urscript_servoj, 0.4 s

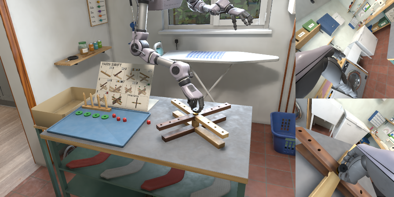R joints -10 12 88 -1 -43 23, 414 -376 121, 0 1 -100, 96 -28 0, 23, tips 15 27 124, 22 66 126, 5 64 125, -12 42 56, -28 39 51. L joints -32 61 139 13 -36 27, 419 318 436, 42 2 -91, -80 47 -36, 96, tips 15 12 123, 26 -105 124, 5 -106 125, -16 -106 122, -40 -102 103. Torso joints 730. Base. Camera 886 -1393 691, -56 72 -41, 81 58 -7
servoj([-0.1753, 0.2072, 1.5353, -0.0240, -0.7499, 0.4051]) # right
rq_move(194) # right
set_thumb([0.015, 0.027, 0.124]) # right
set_index([0.022, 0.066, 0.126]) # right
set_middle([0.005, 0.064, 0.125]) # right
set_ring([-0.012, 0.042, 0.056]) # right
set_little([-0.028, 0.039, 0.051]) # right
servoj([-0.5553, 1.0620, 2.4213, 0.2196, -0.6231, 0.4793]) # left
rq_move(0) # left
set_thumb([0.015, 0.012, 0.123]) # left
set_index([0.026, -0.105, 0.124]) # left
set_middle([0.005, -0.106, 0.125]) # left
set_ring([-0.016, -0.106, 0.122]) # left
set_little([-0.040, -0.102, 0.103]) # left
set_torso([0.730])
set_base([0.000, 0.000, 0.0000])

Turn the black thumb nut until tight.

servoj([-0.0418, 0.0349, 1.3534, -0.6162, -1.0921, 1.3710]) # right
rq_move(233) # right
set_thumb([0.018, 0.047, 0.118]) # right
set_index([0.021, 0.052, 0.122]) # right
set_middle([0.005, 0.055, 0.121]) # right
set_ring([-0.011, 0.041, 0.057]) # right
set_little([-0.027, 0.039, 0.052]) # right
servoj([-0.5546, 1.0611, 2.4210, 0.2216, -0.6228, 0.4772]) # left
